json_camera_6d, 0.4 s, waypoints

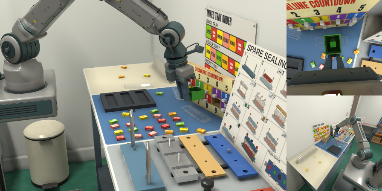R 141 2 1296, 23 87 44, 47 30 -83, 13. Base. Camera 558, -3 -93 -36
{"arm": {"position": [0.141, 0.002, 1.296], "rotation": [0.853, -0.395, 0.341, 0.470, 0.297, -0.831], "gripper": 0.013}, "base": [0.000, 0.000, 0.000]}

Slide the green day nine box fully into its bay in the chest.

{"arm": {"position": [0.172, 0.007, 1.292], "rotation": [0.853, -0.396, 0.341, 0.469, 0.295, -0.832], "gripper": 0.007}, "base": [0.000, 0.000, 0.000]}
